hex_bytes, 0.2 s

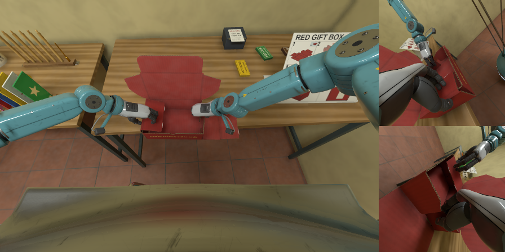R 50 591 375, 4 89 45, -99 -1 10, 0, tips 13 41 123, 21 53 125, 5 52 125. L -175 548 311, 2 99 15, -98 4 -17, 36, tips 15 -21 124, 22 -71 125, 4 -72 125. Base. Head -1 62. Camera 635, 0 88 47, 100 0 0

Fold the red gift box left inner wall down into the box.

800800800800800800FFF80080080080080080080080080080D8028369297B27F6C9E8007C57F47F58347F2800800800800800800800800
